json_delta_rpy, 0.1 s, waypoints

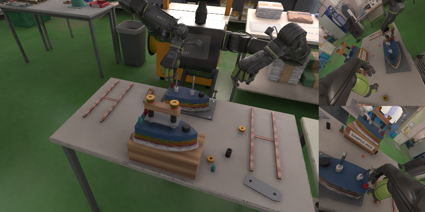R 395 -45 126, 0 0 -100, 99 -17 0, 15, tips 15 32 124, 24 62 126, 6 61 125, -9 40 65, -21 39 57. L 472 268 222, -5 -2 -100, -40 92 0, 29, tips 15 -25 124, 24 -69 125, 6 -69 125, -10 -41 66, -22 -39 59. Base. Camera 1228 191 667, -72 -26 -64, -34 94 0

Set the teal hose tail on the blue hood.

{"right": {"position": {"x": 1.5, "y": -14.3, "z": 24.2}, "rotation": {"roll": -0.1, "pitch": 0.1, "yaw": 5.8}, "thumb": {"thumb_x": 0.1, "thumb_y": -0.2, "thumb_z": 0.0}, "index": {"index_x": 0.0, "index_y": -0.1, "index_z": 0.0}, "middle": {"middle_x": 0.3, "middle_y": 0.4, "middle_z": 0.1}, "ring": {"ring_x": -0.1, "ring_y": 0.0, "ring_z": 0.4}, "little": {"little_x": 0.0, "little_y": 0.0, "little_z": 2.0}}, "left": {"position": {"x": -0.3, "y": 0.2, "z": -0.1}, "thumb": {"thumb_x": 0.0, "thumb_y": 0.5, "thumb_z": 0.0}, "index": {"index_x": 0.0, "index_y": -0.7, "index_z": 0.1}, "middle": {"middle_x": 0.0, "middle_y": -0.8, "middle_z": -0.1}, "ring": {"ring_x": 0.0, "ring_y": 0.0, "ring_z": 0.2}, "little": {"little_x": 0.2, "little_y": 0.0, "little_z": 0.0}}, "base": {"forward": 0.1, "left": 0.6, "turn_left": 0.0}}
